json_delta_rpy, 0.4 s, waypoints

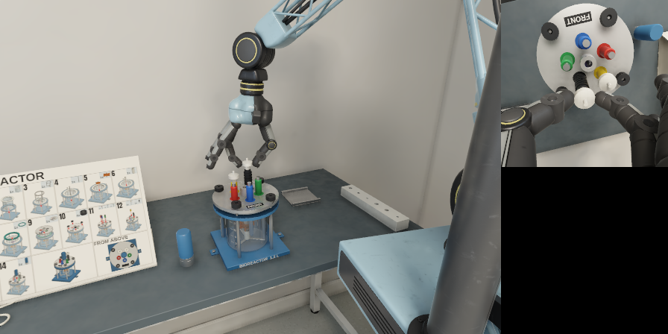R 493 351 249, 1 10 -99, 8 99 10, 25, tips 0 -25 174, 30 98 175, 0 23 178, -30 103 173. Base. Camera -278 473 535, 92 -15 -37, -18 -98 -4

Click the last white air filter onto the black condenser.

{"arm": {"position": {"x": 0.0, "y": -0.1, "z": -2.0}, "rotation": {"roll": -0.6, "pitch": 0.2, "yaw": 0.0}, "grip": 0.22, "thumb": {"thumb_x": 0.0, "thumb_y": -5.5, "thumb_z": 0.0}, "index": {"index_x": 0.0, "index_y": 2.5, "index_z": -1.5}, "middle": {"middle_x": 0.0, "middle_y": 4.6, "middle_z": -0.7}, "ring": {"ring_x": 0.0, "ring_y": 1.4, "ring_z": -0.4}}, "base": {"forward": 0.1, "left": 0.0, "turn_left": 0.0}}
